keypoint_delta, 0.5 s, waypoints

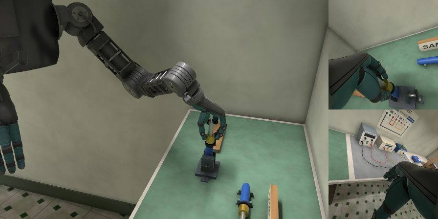R -309 347 529, 0 100 0, 53 0 -85, 96, tips 15 -12 123, 21 106 124, 4 106 125, -13 107 122. L 150 498 845, -1 100 -1, -97 -1 -25, 25, tips 14 -26 124, 24 -66 125, 6 -66 125, -10 -40 66. Base. Camera 633, 0 43 90, 100 0 0

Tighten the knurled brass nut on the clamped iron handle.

R500500500 L500500498521500522479499486t503473491i498512497m499513495r500500496 B500500500
